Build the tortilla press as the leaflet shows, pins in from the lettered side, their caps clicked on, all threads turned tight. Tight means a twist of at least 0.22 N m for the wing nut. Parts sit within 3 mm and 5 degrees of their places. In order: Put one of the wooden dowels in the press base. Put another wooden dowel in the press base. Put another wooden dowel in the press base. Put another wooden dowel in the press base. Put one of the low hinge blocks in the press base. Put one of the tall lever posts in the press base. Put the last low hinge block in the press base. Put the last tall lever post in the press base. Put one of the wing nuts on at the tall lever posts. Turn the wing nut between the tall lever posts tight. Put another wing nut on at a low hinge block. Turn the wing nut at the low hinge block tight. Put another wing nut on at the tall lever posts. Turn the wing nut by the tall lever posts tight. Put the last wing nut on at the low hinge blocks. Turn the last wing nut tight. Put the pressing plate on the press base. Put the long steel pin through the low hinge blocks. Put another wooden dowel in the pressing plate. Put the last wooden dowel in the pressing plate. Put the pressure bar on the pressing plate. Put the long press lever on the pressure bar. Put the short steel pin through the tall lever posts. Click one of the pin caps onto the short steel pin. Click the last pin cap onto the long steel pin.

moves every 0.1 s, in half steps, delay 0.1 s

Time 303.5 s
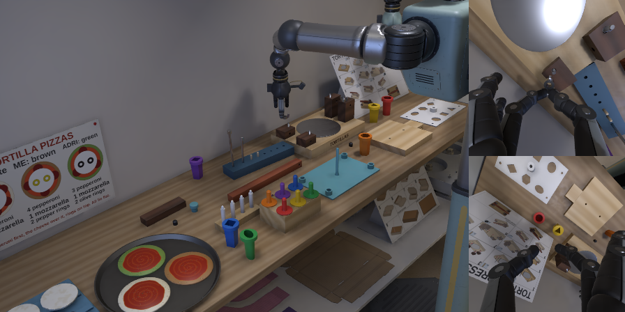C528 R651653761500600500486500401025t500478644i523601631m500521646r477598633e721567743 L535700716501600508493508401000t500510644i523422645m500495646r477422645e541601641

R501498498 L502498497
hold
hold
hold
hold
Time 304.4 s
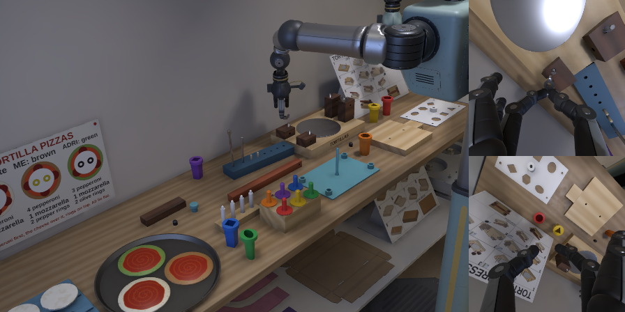C528 R651653761500600500486500401025t500478644i523601631m500521646r477598633e721567743 L535700716501600508493508401000t500510644i523422645m500495646r477422645e541601641

hold
L501498496
L504502493500498500500
L510506492
L514510490
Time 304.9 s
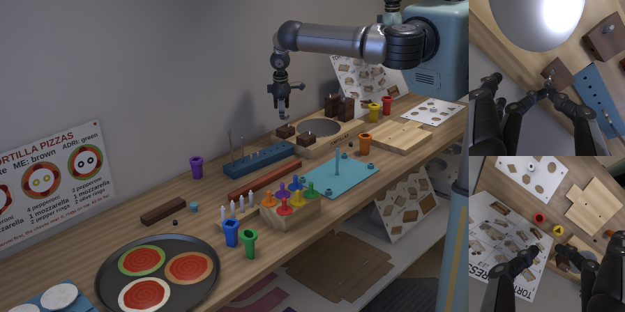C528 R651653761500600500486500401025t500478644i523601631m500521646r477598633e721567743 L536701715501600508494508400000t500510644i523422645m500495646r477422645e540601640

L512508489
L509506490
L507504493
L505504496
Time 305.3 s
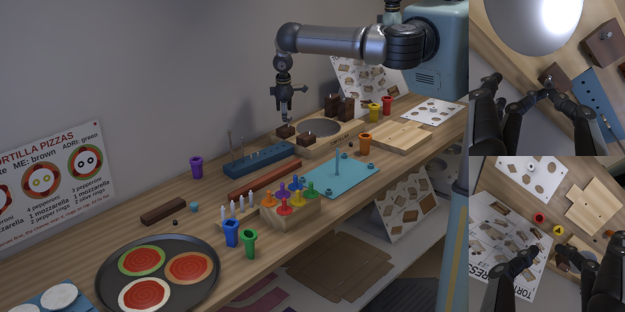C528 R651653761500600500486500401025t500478644i523601631m500521646r477598633e721567743 L538702714501600508494508400000t500510644i523422645m500495646r477422645e540602639

hold
hold
L501498496
hold
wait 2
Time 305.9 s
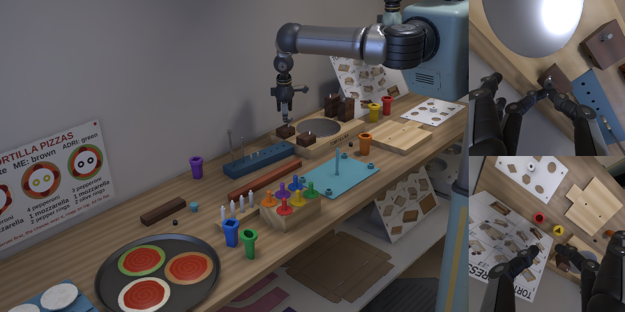C528 R651653761500600500486500401025t500478644i523601631m500521646r477598633e721567743 L538703714501600508494508400000t500510644i523422645m500495646r477422645e540602639

L502500497
L502502497
L501502498
L499502497
L499504497
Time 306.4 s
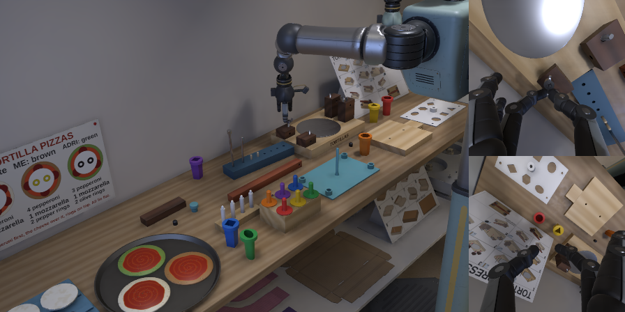C528 R651653761500600500486500401025t500478644i523601631m500521646r477598633e721567743 L538704714501600508494508400000t500510644i523422645m500495646r477422645e540603639

L499504497
L501504496
L501504496m500521488
L501504496
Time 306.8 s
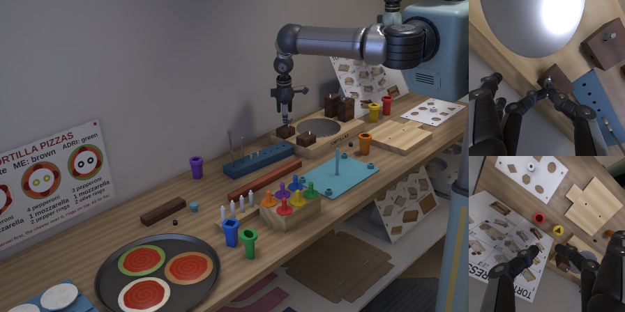C528 R651653761500600500486500401025t500478644i523601631m500521646r477598633e721567743 L538704714501600508494508401000t500510644i523422645m500495646r477422645e540603640

L502504497
hold
hold
L503498495
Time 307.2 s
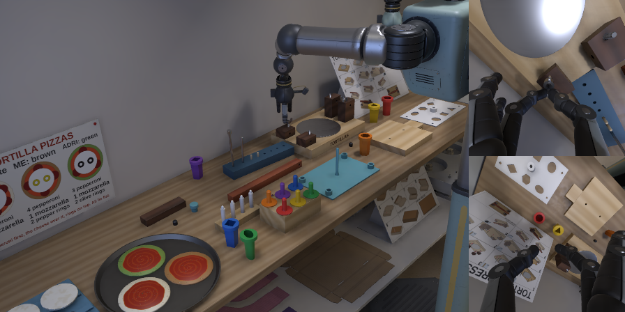C528 R651653761500600500486500401025t500478644i523601631m500521646r477598633e721567743 L538704714501600508494508400000t500510644i523422645m500495646r477422645e540604640

L503494495
L503492495
L502490497
hold
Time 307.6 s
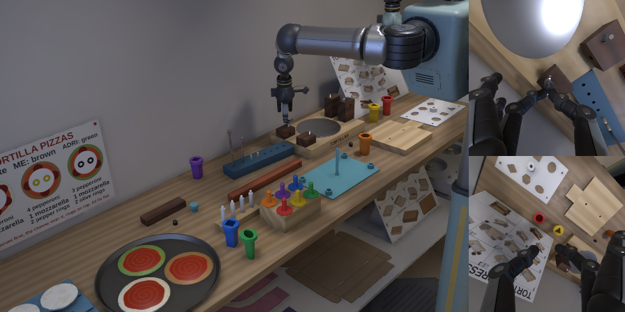C528 R651653761500600500486500401025t500478644i523601631m500521646r477598633e721567743 L538703714501600508494508400000t500510644i523422645m500495646r477422645e540603639

L501494496
hold
hold
hold
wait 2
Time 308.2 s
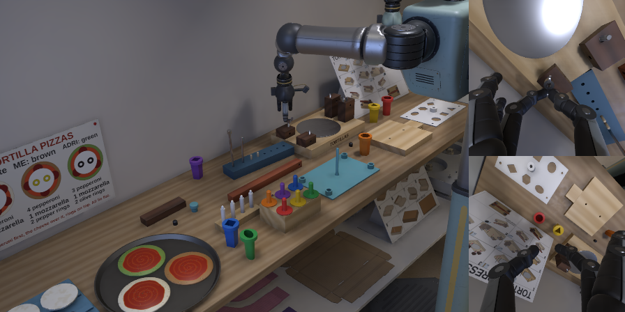C528 R651653761500600500486500401025t500478644i523601631m500521646r477598633e721567743 L538703714501600508494508400000t500510644i523422645m500495646r477422645e540603639

L501500498
L500504500
L498504499
L498502496
L498502496
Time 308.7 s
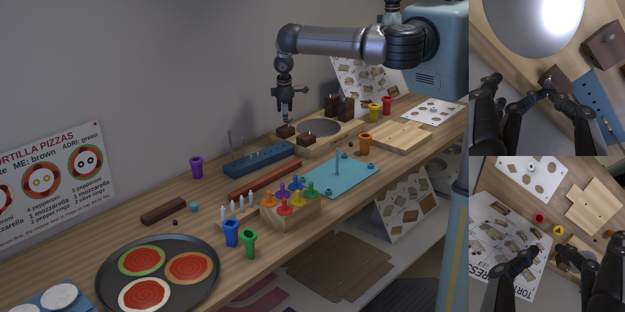C528 R651653761500600500486500401025t500478644i523601631m500521646r477598633e721567743 L538704714501600508494508400000t500510644i523422645m500495646r477422645e540603640

L499504497
L499504497
L501504496
L501502496
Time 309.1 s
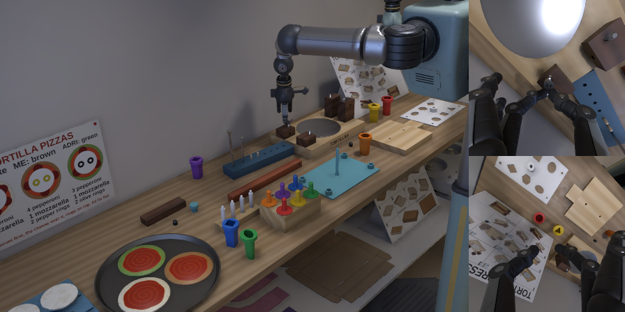C528 R651653761500600500486500401025t500478644i523601631m500521646r477598633e721567743 L538705714501600508494508400000t500510644i523422645m500495646r477422645e540604640

hold
hold
L499502497
L499506497
L502506497
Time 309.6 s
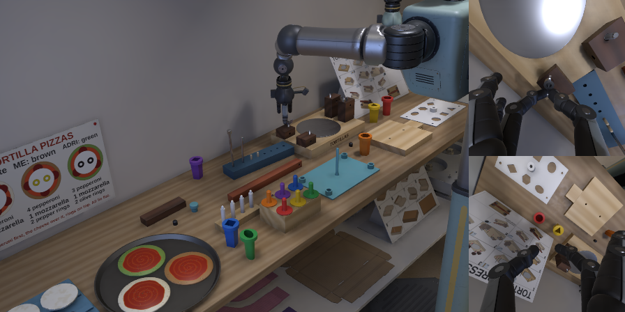C528 R651653761500600500486500401025t500478644i523601631m500521646r477598633e721567743 L538706714501600508494508400000t500510644i523422645m500495646r477422645e540605640

L502506497
hold
hold
Lt500490496m500516492
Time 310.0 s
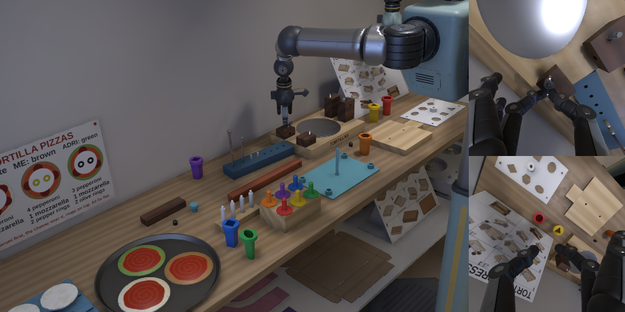C528 R651653761500600500486500401025t500478644i523601631m500521646r477598633e721567743 L538707714501600508494508400000t500511645i523422645m500494646r477422645e541605640

Lt500497499m500506498
Lt500501500m500499500
hold
Lt500501500
Lm500499500
Lt500503500i500497499m500496500r500497499
Lt500508500i500490495m500490500r500490495
Lt500513500i500487493m500488500r500486492
Lt500517500i500486492m500487500r500486492
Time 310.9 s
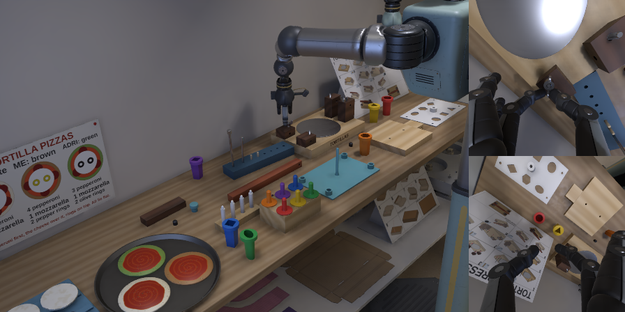C528 R651653761500600500486500401025t500478644i523601631m500521646r477598633e721567743 L538707714501600508494508400011t500516645i523416642m500487646r477417642e541605640

Lt500511500i500488492m500490500r500487491
Lt500505500i500490493r500489492
Lt500500501i500492494r500492494
Lt500499500
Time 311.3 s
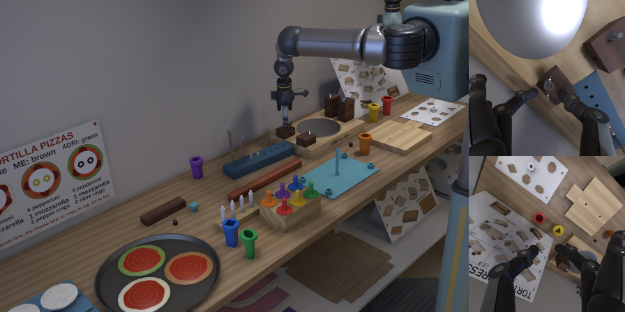C528 R651653761500600500486500401025t500478644i523601631m500521646r477598633e721567743 L538707714501600508494508400034t500528645i523400632m500476646r477399631e541605640

L502498497i500497498
L513500502497500501500r500499499
L520500506494500501500
L504500512492500502500
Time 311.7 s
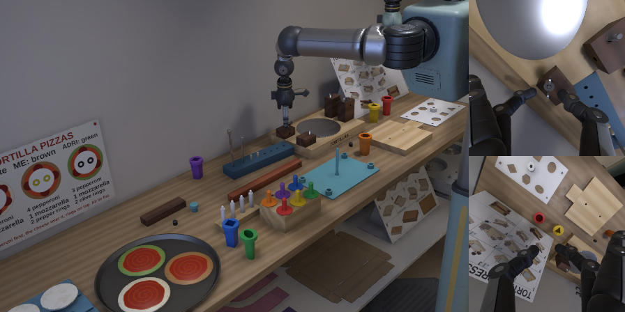C528 R651653761500600500486500401025t500478644i523601631m500521646r477598633e721567743 L540707715501600506494506400034t500527645i523399630m500476646r477399630e543605643

L483500515492500502500i500498498
L482498524
L490498529
L504496529
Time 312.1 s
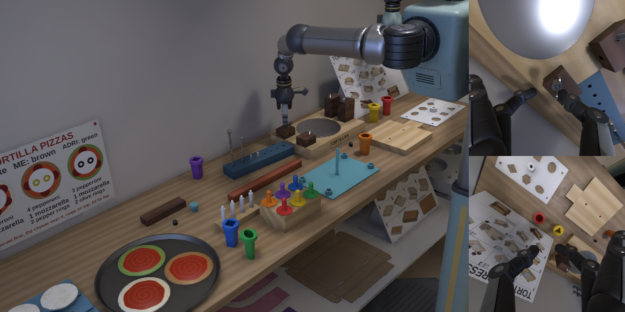C528 R651653761500600500486500401025t500478644i523601631m500521646r477598633e721567743 L538707720500600501494501400036t500529645i523399631m500476646r477399630e551607651

L518496527t500497500
L532498517t500495499
L543500505
L548500486t500496499
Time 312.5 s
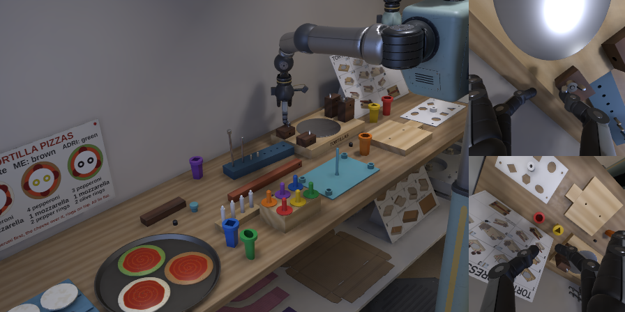C528 R650653761500600500486500401025t500478644i523601631m500521646r477598633e721567743 L540707725500600502493502400034t500527645i523399631m500476646r477399630e555608655

L535498470t500499500
L515498460e469490474
L498500457
L480500465t500504501
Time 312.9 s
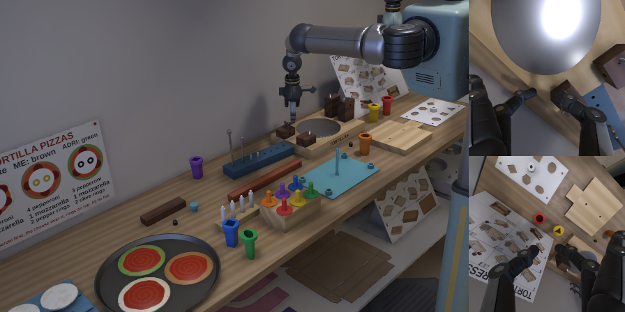C528 R651653761500600500486500401025t500478644i523601631m500521646r477598633e721566743 L546707720500600502493502400030t500523644i523399631m500475646r477399630e548605649

L470502473t500505502
L463500487t500506502
L460500502
L468500519t500503501
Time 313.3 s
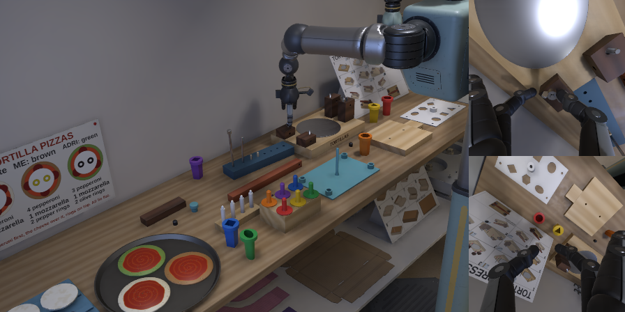C528 R651653761500600500486500401025t500478644i523601631m500521646r477598633e721566743 L541707716500600502494502400034t500527645i523399631m500476646r477399630e547606647

L480500530t500501500
L499498533
L516496530t500497499
L528496519
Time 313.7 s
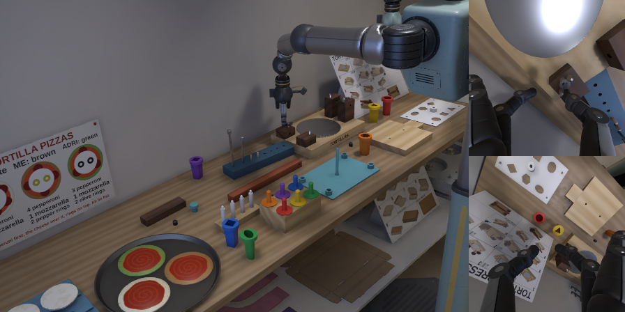C528 R651653761500600500486500401025t500478644i523601631m500521646r477598633e721566743 L538708723500600501494501400039t500532646i523399631m500475646r477399630e554608654

L540498505t500494498
L547500488t500495499
L538500473
L523498462t500499500
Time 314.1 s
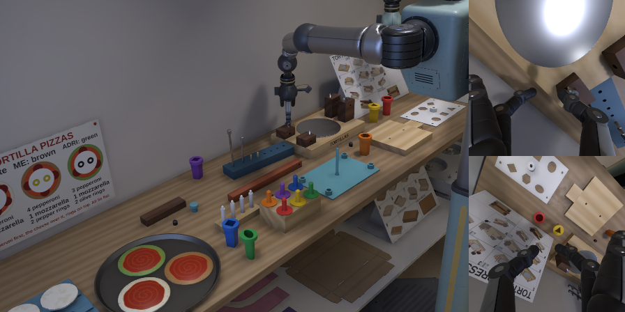C528 R651653761500600500486500401025t500478644i523601631m500521646r477598633e722566743 L545707723500600502493502400031t500524644i523399631m500475646r477399630e552607653

L505500457t500501500
L485502461t500503500
L472502469t500504501
L464500483t500505501
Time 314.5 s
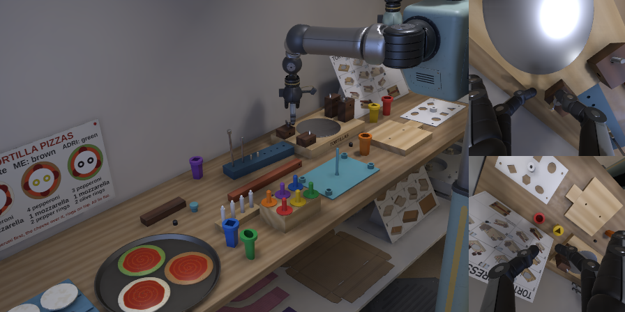C528 R651653761500600500486500401025t500478644i523601631m500521646r477598633e721566743 L545708717500600502493502400030t500523644i523399631m500475646r477399630e546607647

L461500498t500505501
L464500514t500504501
L476500525
L495498533
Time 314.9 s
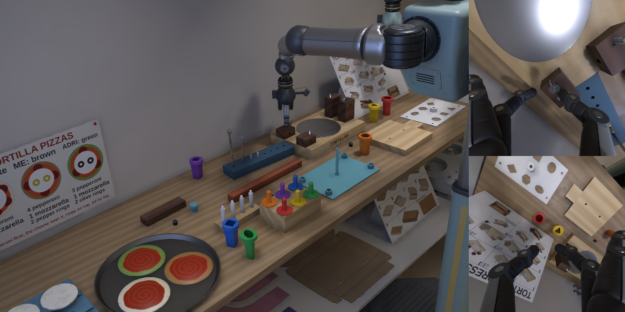C528 R651653761500600500486500401025t500478644i523601631m500521646r477598633e721566743 L538708718500600502494502400037t500530645i523399631m500475646r477399630e550608650

L509496530t500498500
L510496517t500496500
Lt500494499
Lt500493499
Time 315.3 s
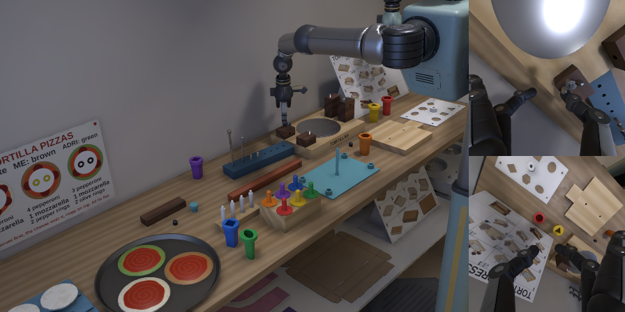C528 R651653761500600500486500401025t500478644i523601631m500521646r477598633e721566743 L538708724500600502494502400038t500531646i523399631m500475646r477399630e555609655

hold
L504498498t500494499
Lt500494499
L510500500
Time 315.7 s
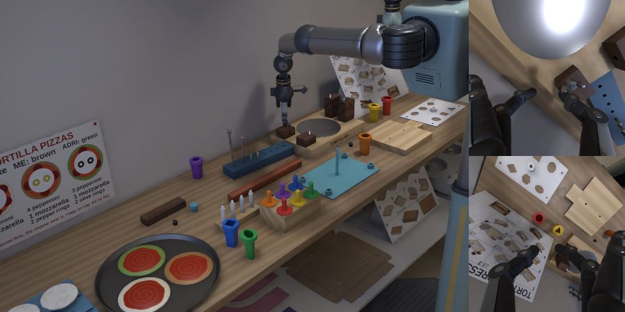C528 R651653761500600500486500401025t500478644i523601631m500521646r477598633e721566743 L538708724500600502494502400035t500528645i523399631m500475646r477399630e555609655

L525500502t500495499
L536498500
L539498488t500497499e490492493
L532500474
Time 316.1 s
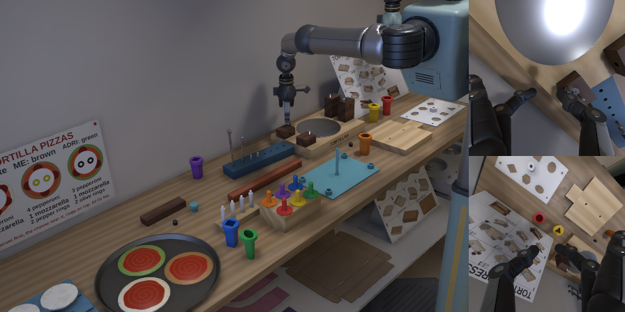C528 R651653761500600500486500401025t500478644i523601631m500521646r477598633e721567743 L543708725500600502493502400030t500523645i523399631m500475646r477399630e554608654

L520500460t500501500
L502500458t500503500
L485500461t500505501
L472500469t500506501
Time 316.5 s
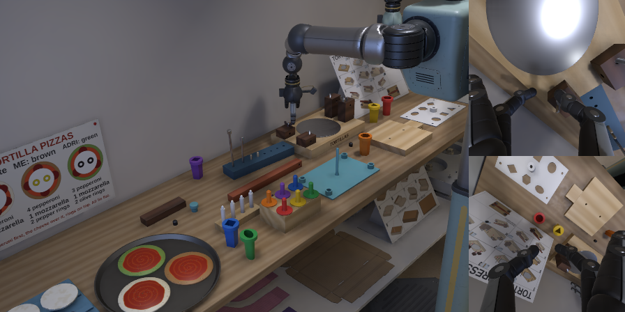C528 R651653761500600500486500401025t500478644i523601631m500521646r477598633e721566743 L546708718500600502493502400028t500521643i523399631m500475646r477399630e547607648

L464500483t500507501
L460500499t500507501
L464500517t500505501
L478498529
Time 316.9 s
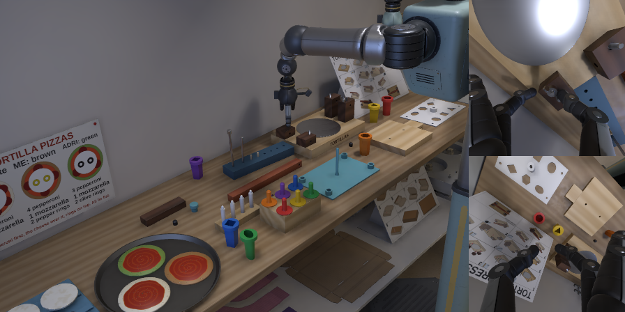C528 R651653761500600500486500401025t500478644i523601631m500521646r477598633e721567743 L539708717500600502494502400035t500528645i523399631m500475646r477399630e548607648

L495498533
L511498529t500498500
L526498522t500496500
L537498510t500494500
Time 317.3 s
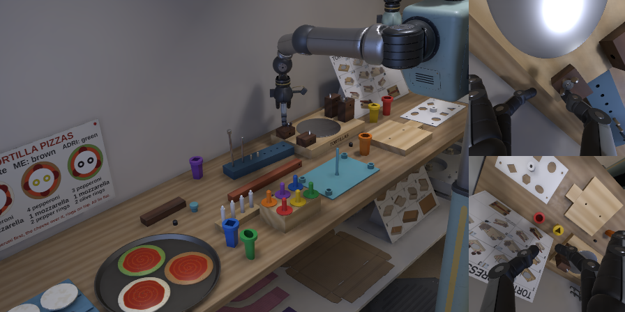C528 R651653761500600500486500401025t500478644i523601631m500521646r477598633e721567743 L538708724500600502494502400038t500531646i523399630m500475646r477399630e555609655

L547500495
L548500479t500496499
L529498464t500499500
L512500457
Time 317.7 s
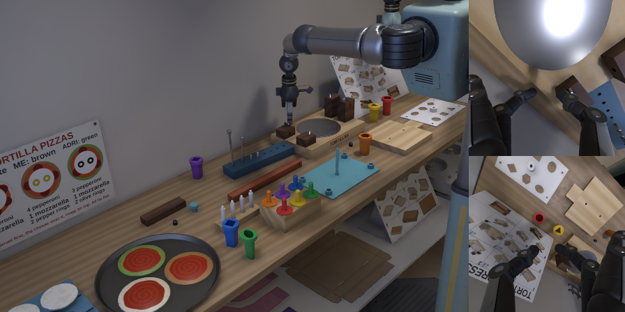C528 R651653761500600500486500401025t500478644i523601631m500521646r477598633e722567743 L546708722500600502493502400030t500523644i523399630m500475646r477399630e551608651

L490502457e472492477
L476502464t500504501e480494484
L464500478t500505501
L461500493t500505501
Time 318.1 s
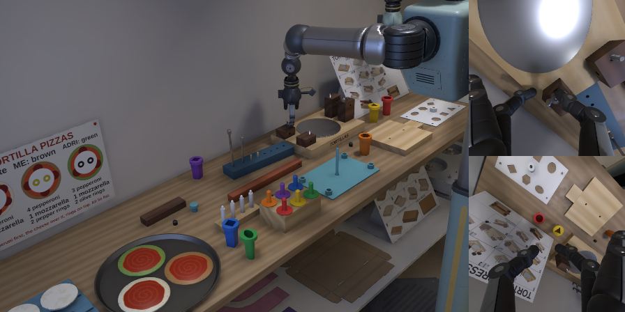C528 R651653761500600500486500401025t500478644i523601631m500521646r477598633e721566743 L544708716500600502493502400031t500524645i523399630m500475646r477399630e546606647

L462500510t500504500
L473498518
L486498510
L499498494
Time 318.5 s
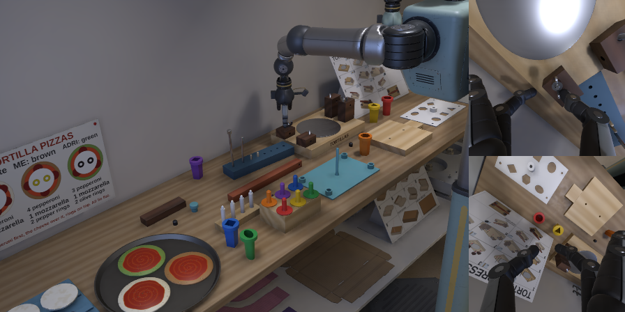C528 R651653761500600500486500401025t500478644i523601631m500521646r477598633e721567743 L537708719500600502494502400037t500530645i523399630m500475646r477399630e549608649

L511498483t500497500
L516496477t500497500
L515498474t500497500
L515498478
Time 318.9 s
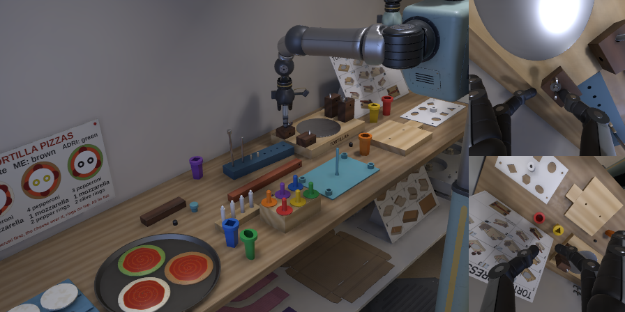C528 R651653761500600500486500401025t500478644i523601631m500521646r477598633e721567743 L539708716500600502494502400035t500528645i523399630m500475646r477399630e545607646

L510498485
L506498492
L504498493
hold
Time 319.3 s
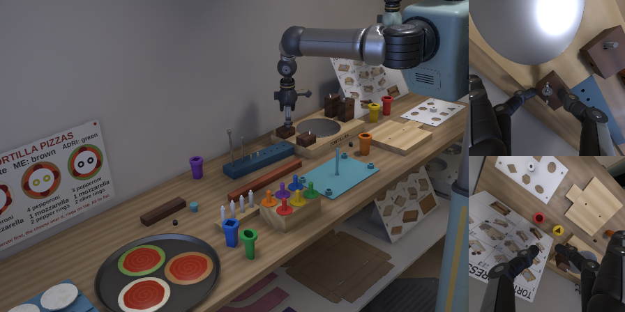C528 R651653761500600500486500401025t500478644i523601631m500521646r477598633e721567743 L541708714500600502493502400034t500527645i523399630m500475646r477399630e544607644

hold
hold
L502496494500506500500t500496500i500499499m500502501
L504496493500512500500t500495500m500504501
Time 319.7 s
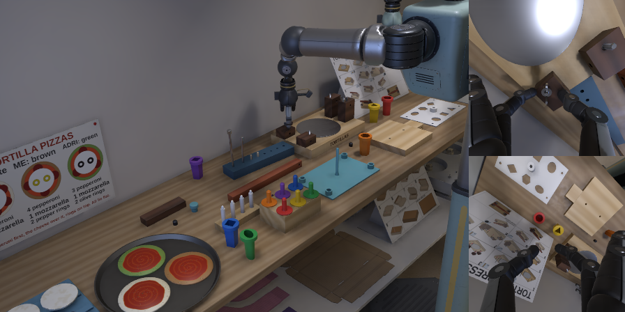C528 R651653761500600500486500401025t500478644i523601631m500521646r477598633e721567743 L541708713500600502492502400033t500526645i523399630m500476646r477399630e543606644

L503496495500522500500t500495500m500505500
L502498497500532500500t500495500i500498498m500506500
L501498496500548500500t500497500m500503500
L501498496500564500500t500493498i500499499m500511497r500500499
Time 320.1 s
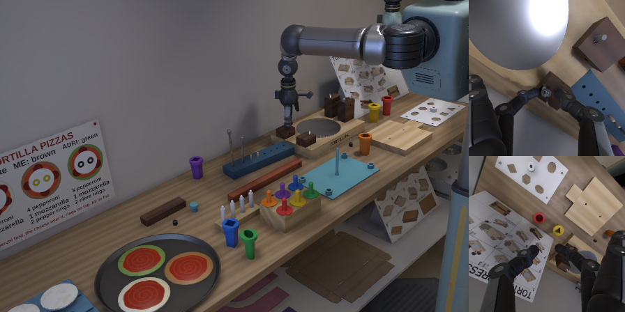C528 R651653761500600500486500401025t500478644i523601631m500521646r477598633e721567743 L542708713501600502462502408021t500520645i523400631m500482647r477399630e543605644

L499498497500572500500t500499500i500498498m500502500r500499499e511480512
L498498496500574500500t500497499m500505498
L498498496499572502500t500491497i500501500m500512495r500500499
L501498496499572502500t500500501i500496496m500498501r500496496
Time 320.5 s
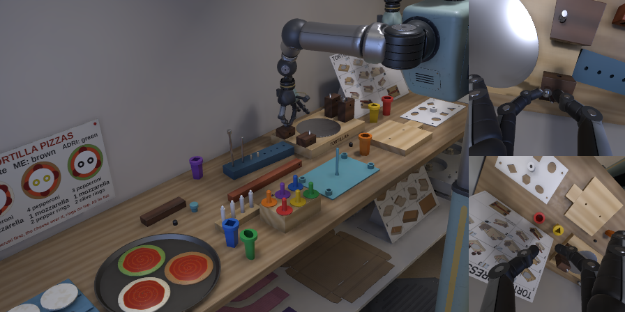C528 R651653761500600500486500401025t500478644i523601631m500521646r477598633e721567743 L542708713501600501424502436013t500516644i523401632m500486645r477401632e545600646

L499498494500574500500i500497498r500496496
L497498493500574500500i500498498m500496502r500496496
L499500494500572500500t500502501i500496496r500496496e508500510
L501500496500572500500i500497497e506512506
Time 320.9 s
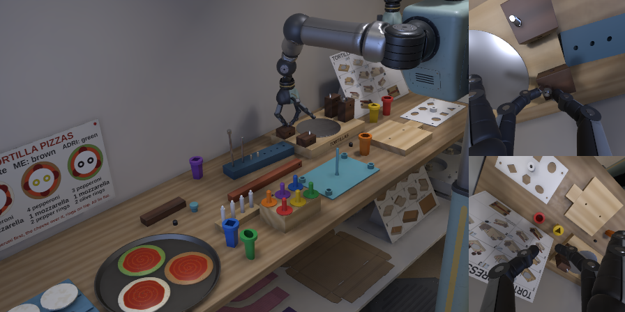C528 R651653761500600500486500401025t500478644i523601631m500521646r477598633e721567743 L541708713502600500401502485016t500518645i523400631m500484647r477402633e546598647

L501500496500572500500m500499500r500496496
L499500494499572502500e508506510
L501500496499572502500
L501500496500568500500e507506507
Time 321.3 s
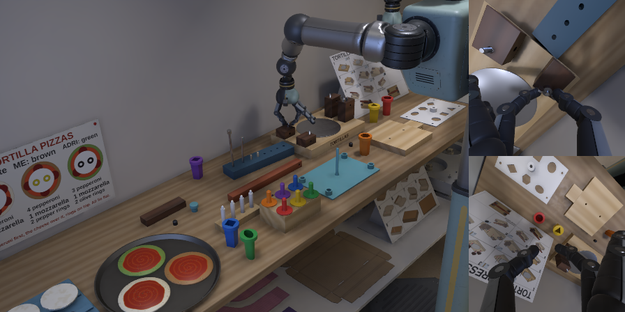C528 R651653761500600500486500401025t500478644i523601631m500521646r477598633e721566743 L541708713501600499408502538018t500518645i523397629m500483647r477402633e547598648

L501498496500544500500t500499499r500496496
hold
Lm500501500
hold
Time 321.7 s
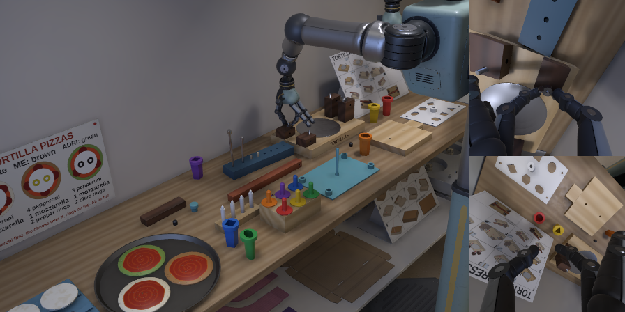C528 R651653761500600500486500401025t500478644i523601631m500521646r477598633e721566743 L541708713501600499416502555018t500519645i523397629m500483647r477402633e547598648

Lt500498499r500494494
hold
L501500496500506500500t500497499r500496496
L499498497500532500500m500501499r500496496e506510506
L499498497500558500500
L499500497502568501500r500496496e505506503
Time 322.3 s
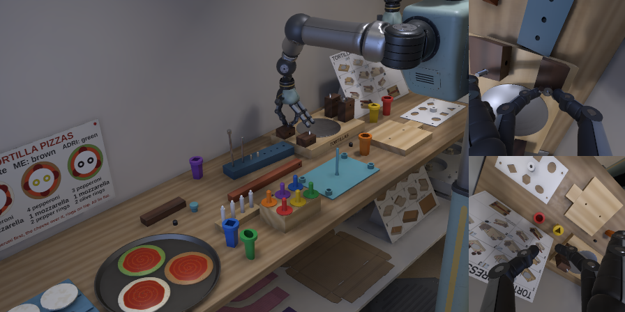C528 R651653761500600500486500401025t500478644i523601631m500521646r477598633e721566743 L541708713502600498430502571019t500519645i523397629m500483647r477402633e547598648

L501498496502566501500t500498499m500502499
L501498496500542500500t500496499i500502502m500507498r500497497
L502498497500518500500t500492498i500505504m500512496r500499500
L502498497500506500500t500489496i500506505m500518493r500503502
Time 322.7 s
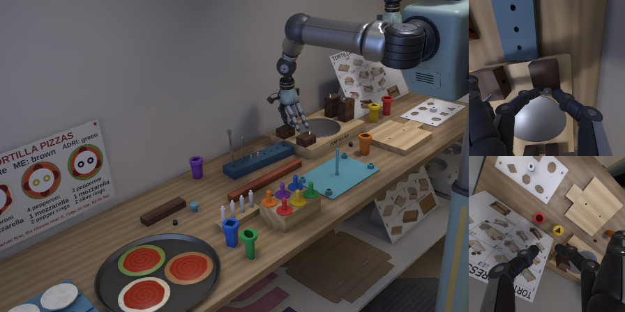C528 R651653761500600500486500401025t500478644i523601631m500521646r477598633e721566743 L541708713501600498454502589019t500519645i523398630m500483646r477402633e548598648

Li500506505m500517494r500505504
Li500506505m500515494r500506505
Lt500491497i500507505m500514495r500507505
Li500507505m500513495r500505503
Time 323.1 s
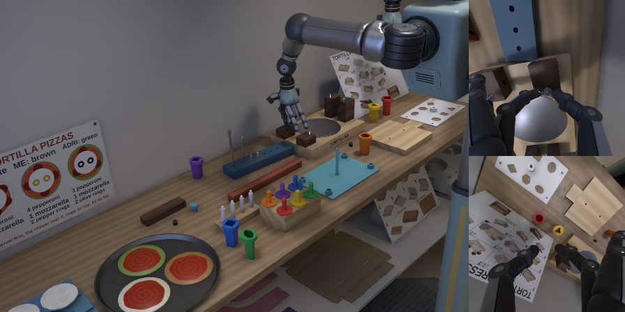C528 R651653761500600500486500401025t500478644i523601631m500521646r477598633e721566743 L541708713501600498454502589017t500518645i523405636m500484646r477407637e548598648

Lt500492497i500507504r500503502
L499498497500496500500t500493497i500503502m500511496r500499500
L501498496500482500500t500497499i500495497m500505498r500494496
L501498496500470500500t500503500i500488491m500498500r500489491
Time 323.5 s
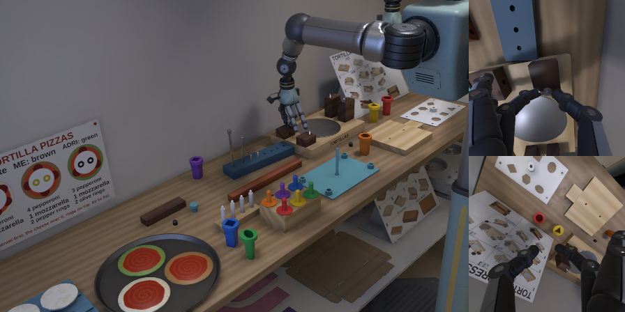C528 R651653761500600500486500401025t500478644i523601631m500521646r477598633e721566743 L541708713501600498450502587017t500518645i523412640m500484646r477409639e547598648

L501498496500466500500t500504500i500488491m500495500
L501498496502474501500t500505500i500491492r500492493
L499498497502488501500i500495496
L499498497500496500500t500501500r500494495
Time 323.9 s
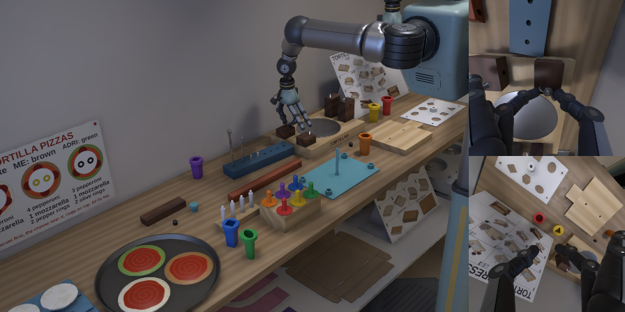C528 R651653761500600500486500401025t500478644i523601631m500521646r477598633e721566743 L541708713501600499433501574026t500523645i523398630m500479646r477403634e547600647

Lr500494495
Lr500494495
L501488491r500497497
L501468484500498500500
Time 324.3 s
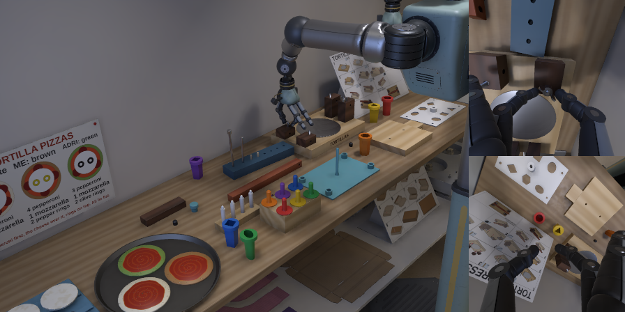C528 R651653761500600500486500401025t500478644i523601631m500521646r477598633e721566743 L541707713501600499432502574026t500523645i523397629m500479646r477398630e546599647

L502450465500490500500
L504440440500478500500r500497497
L505438424501470498500
L507438418501468498500
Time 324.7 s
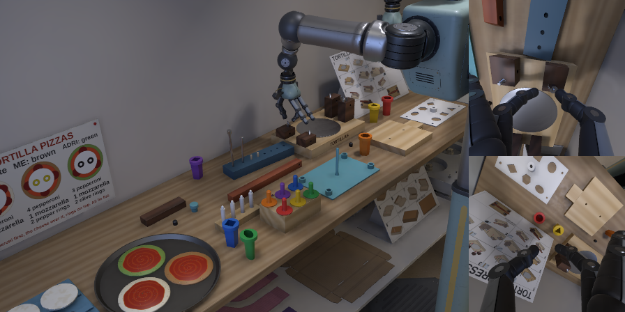C528 R651653761500600500486500401025t500478644i523601631m500521646r477598633e721566743 L542697705501600499425501566026t500523645i523397629m500479646r477400631e537591635

L507442418500468500500
L507442418500466500500
L507442418500466500500r500497497e477458427
L507444418498468499500e483456426
